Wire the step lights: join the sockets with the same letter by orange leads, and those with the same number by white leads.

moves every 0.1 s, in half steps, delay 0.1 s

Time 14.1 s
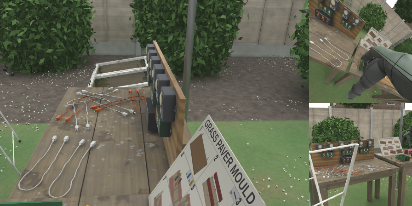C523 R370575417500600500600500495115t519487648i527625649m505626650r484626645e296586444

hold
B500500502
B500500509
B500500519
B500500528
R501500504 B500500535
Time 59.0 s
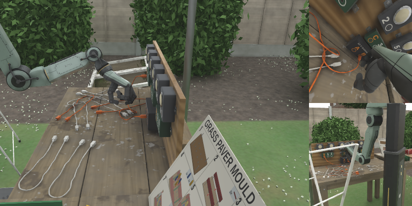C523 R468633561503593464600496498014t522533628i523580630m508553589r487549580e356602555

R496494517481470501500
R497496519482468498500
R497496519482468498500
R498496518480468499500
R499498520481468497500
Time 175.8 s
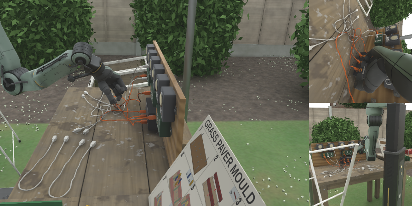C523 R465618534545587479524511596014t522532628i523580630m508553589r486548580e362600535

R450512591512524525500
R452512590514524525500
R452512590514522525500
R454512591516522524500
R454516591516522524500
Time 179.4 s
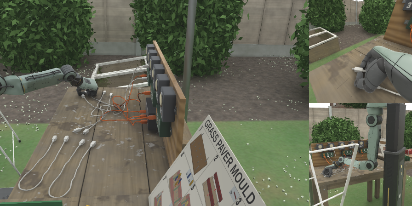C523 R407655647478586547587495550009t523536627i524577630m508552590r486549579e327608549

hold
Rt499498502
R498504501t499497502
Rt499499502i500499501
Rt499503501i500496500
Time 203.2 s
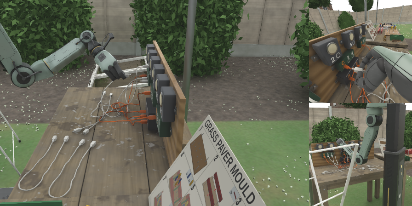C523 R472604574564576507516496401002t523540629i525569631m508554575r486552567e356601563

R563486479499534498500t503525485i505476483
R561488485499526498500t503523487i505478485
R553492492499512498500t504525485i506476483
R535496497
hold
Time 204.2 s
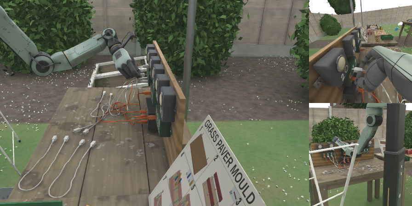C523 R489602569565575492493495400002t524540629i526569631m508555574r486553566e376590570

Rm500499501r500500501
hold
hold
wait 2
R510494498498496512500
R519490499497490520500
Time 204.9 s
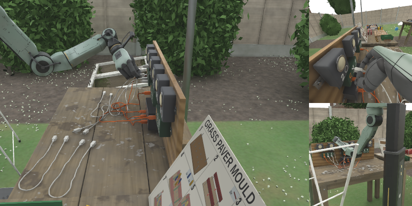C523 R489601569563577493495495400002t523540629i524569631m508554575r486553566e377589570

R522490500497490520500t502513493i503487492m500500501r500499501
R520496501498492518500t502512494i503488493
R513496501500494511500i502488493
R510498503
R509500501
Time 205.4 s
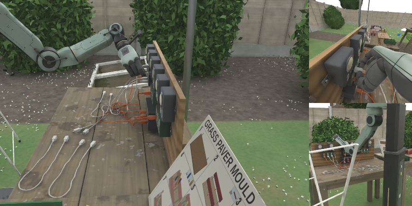C523 R494600569553585496502493400002t524540629i524568631m508554576r487552567e384584571

R509500501
R509498501t501513494i503487493
R509498501t501516492i503485491
Rt502518490i504483489
Rt503520489i502480487
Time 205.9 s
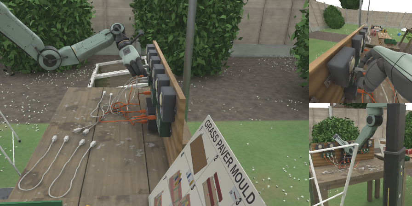C523 R495600569553585496502493400002t523540628i528568631m508554576r487552567e385583571

Rt504522488i502478485
Rt505525486i505476484
hold
hold
Ri505476483
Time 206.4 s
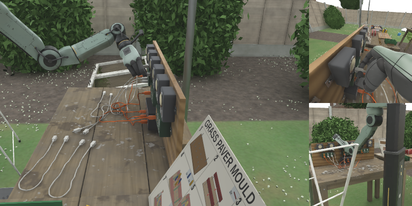C523 R495600569553585496502493400002t522540629i525568631m508554576r487552567e385583571

hold
hold
R501502502500504500500
R501502504499506498500
R503502503
R505502502
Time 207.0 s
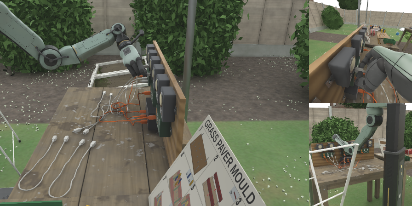C523 R495600569554584494500493400002t523540629i525568631m508554576r487552567e385582572

R507502502
R509502501
R510502503
R510502503
hold
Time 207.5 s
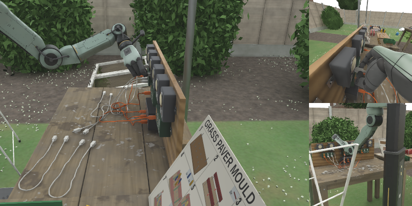C523 R496600570554584494499493400002t522540629i525568631m508554576r486552567e386582572

hold
R507502502
hold
hold
R503502501
R501502502
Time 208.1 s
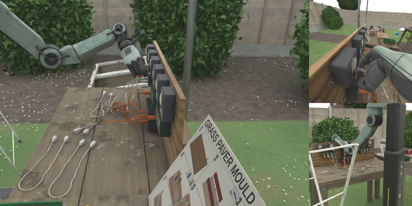C523 R497600569554584494500493400002t522540629i525568631m508554576r486552567e386581572

R498502501501500502500
R494502502501500504500
R494502502500500504500t505524487i504478484
Rt505524486
R497500499t504525485i505477483
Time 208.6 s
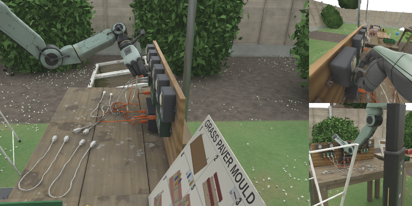C523 R496600570552585494500493400002t524540629i525568631m508554576r486552567e386581572

hold
hold
R502500499
R506500500
R509500501
R511500500
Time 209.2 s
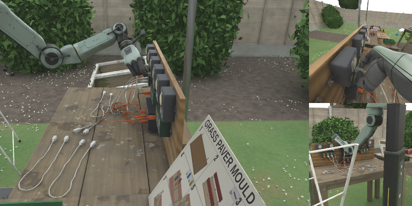C523 R496600570552585494500493400002t524540629i524568631m508554576r487552567e387581572

R506500500
R503500501
hold
hold
R500500500
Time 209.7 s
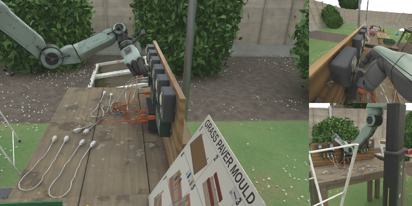C523 R496600570552585494500493400002t523540629i524568631m508554576r487552567e387581572

hold
hold
hold
Rt503516492i503485491
Rt500503499i500497499
Rt500499500i499500500
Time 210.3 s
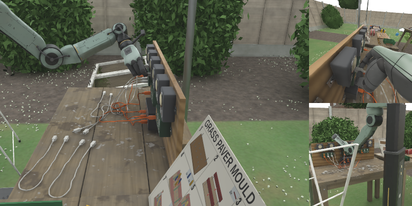C523 R496600570552585494500493400002t524540629i526568631m508554576r487552567e387581572

Ri499501500
Rt500499500i500501500
Rt500499500i500501500
Rt500496500i499504500
Rt500492501i499510499m500499506r500498505
Rt500492501i499511499m500499507r500497508
Rt499496500i499507499m500500507r500498509
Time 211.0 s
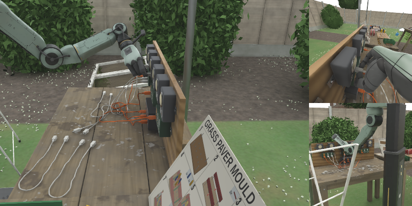C523 R496600570552585494500493400013t523533629i523576631m508553579r487550570e387581572

R500500500t499501499i500502500m500500507r500499507
Ri500499500m500500506
R497498499m500499505r500500503
R487494499m500499503
R474492500500498500500r500500501
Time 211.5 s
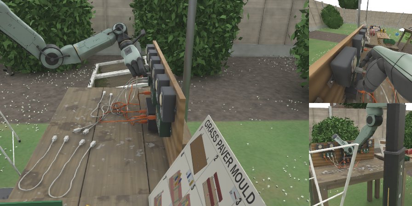C523 R496600570552585494500493400015t522532629i523580631m508553588r487549579e386582572

R459488499500496500500
R444486501501492502500
R431486510500480506500
R423492522501470508500
R421504535499468509500
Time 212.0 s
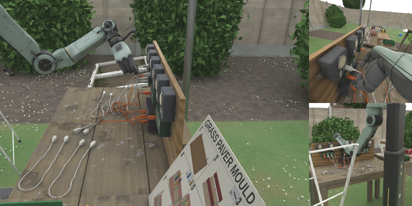C523 R481597571550587501512494401014t522533629i523580631m508552589r487549580e373592569

R428516546499466509500
R435524558499464509500
R441530562498466507500
R446534564497466508500
R451536567497464510500
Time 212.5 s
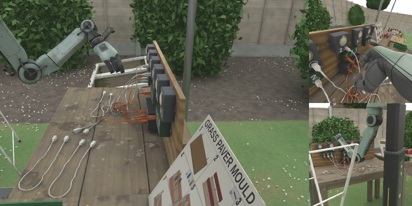C523 R462602586541590514543494410014t522533629i523580631m508552589r487549580e357600567

R456538567497464510500
R458542568497466508500
R461544569497466508500
R461544569497466508500
R463546569497466508500
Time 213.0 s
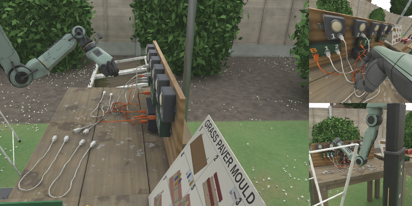C523 R450614606528594522571496429014t522533629i523580631m508552589r487549580e348603565

R464548568497464508500
R468548566496464506500
R468550566496466506500
R468554566496466506500
R473556562495466504500
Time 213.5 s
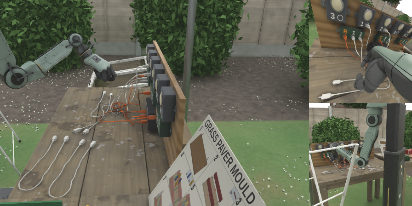C523 R440626623515596524588497453014t522533629i523580631m508552589r487549580e344604565

R475556557495470504500
R480554549497476503500
R487546533
R494536517
R498518507
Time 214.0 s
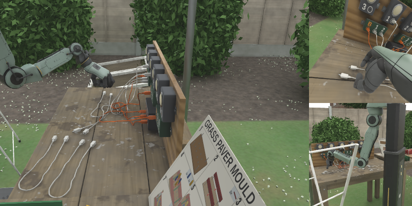C523 R434642638507597522597499476014t522533629i523580631m508552589r487549580e342604566

R500504500
hold
hold
hold
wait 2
R498514522500492500500t500503500i500496500
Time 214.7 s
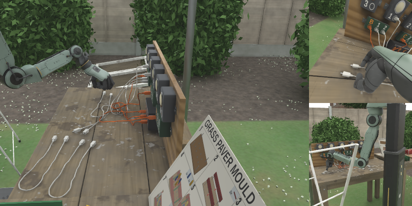C523 R434643638507597523597499475014t522533629i523580631m508552589r487549580e342604566

R495528543499484498500t500505500i501495500
R495536543499486498500
R498536533500488500500t500505498i501495497m500500499r500500499
R497530520t500498500i500499500m500501500r500499500
R499524509t500500501
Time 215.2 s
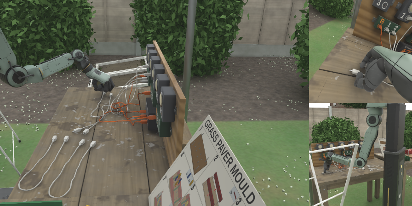C523 R433651647504597523599499487005t522538628i524574629m508552589r487549579e343603569

R499518503t501504498i501494498m500500499r500500499
R500514500t501513494i502487494m500500496r500500496
R500508500t499500500i500502500m500500501r500501500
Rt499497502i499505502r500500502
Ri499506502m500500502
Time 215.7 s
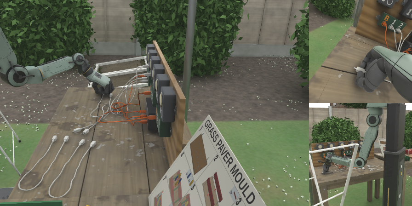C523 R433655648505597523599498487003t522540627i524572629m508553588r487548578e343603569

Rm500500501
hold
Ri500499500
Rt500500501i500499500
Rt500504500i500496500
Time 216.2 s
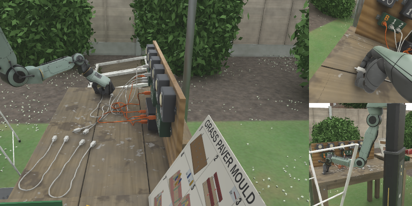C523 R433655648505597523599499487007t522538628i524576630m508553590r487548580e343603569

Ri500495500
hold
Rt500498500i500499500
Rt501508496i502491495m500500498r500500498
Rt503518490i504482489m500499496r500500496
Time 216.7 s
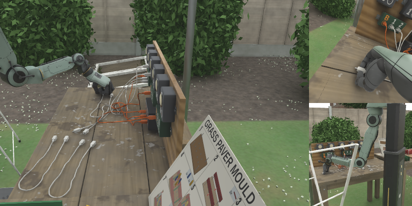C523 R433655648505597523599499487003t522541629i524572631m508553590r487548580e343603569

Rt504523487i505478486
Rt503520489i504481488m500500496r500500496
Rt502518491i503483490m500500496r500500497
Rt502514494i503487493m500500496r500500497
Rt501510496i500489495m500500496r500501497
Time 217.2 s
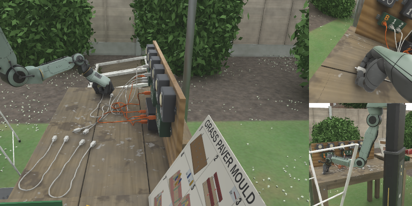C523 R433655648505597523599499487000t523542628i530570630m508552583r487548574e343603569

Rm500500496r500501497
Ri499489494m500500496r500501497
hold
Rm500501497r500501497
hold
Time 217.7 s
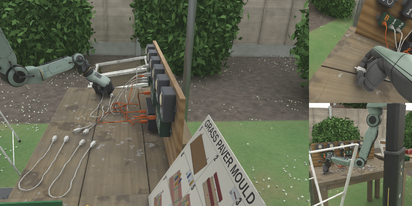C523 R433655648505597523599499487000t522542628i525571631m508552578r487550570e343603569

hold
R496492500m500501499r500502499
R488480498
R481464495501502502500
R474450489501508504500
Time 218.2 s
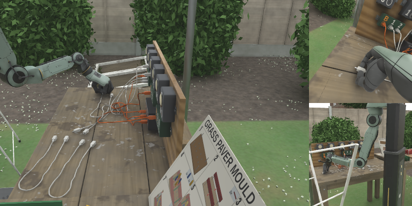C523 R431653648505597523599499487001t522542628i525571631m508554576r487552568e342604569

R472440472502518506500t503512494i502487493
R475434452504526511500t503514492i502485491
R486440432507532512500t504517491i503483489
R500450418507534512500t504520489i503480487
R510462410508534514500t504522487i505479486
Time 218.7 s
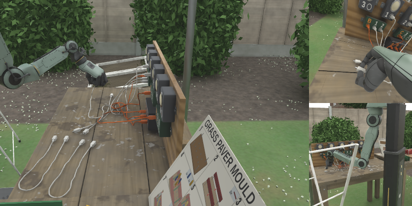C523 R425637638503596527595506468001t522542628i524571631m508554576r487552567e339605565

R518470409510534513500t504524486i505477485
R524476409509534512500
R527482410508534510500
R531484410510534509500
R534486411510534509500
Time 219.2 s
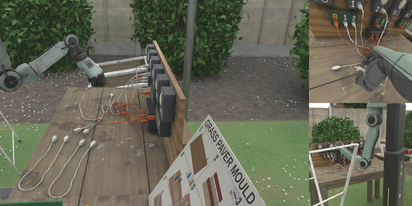C523 R431629611503593536577521439001t523542628i525571631m508554576r487552567e340606558

R539488414509534507500
R542490417511534506500t504523486
R543492418511534506500t503519489i504481488r500500499
R546492420510534505500t503519490
R549492423512534502500t502516491i503484490
